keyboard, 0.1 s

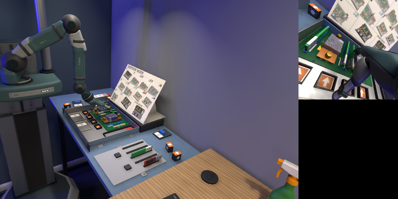R -279 667 1194, 0 100 0, 93 0 37, 96, tips 15 -27 114, 17 133 106, 4 121 116. Base. Camera 1548, 4 40 92, 100 -9 0

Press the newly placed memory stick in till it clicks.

> index 0 -2 1
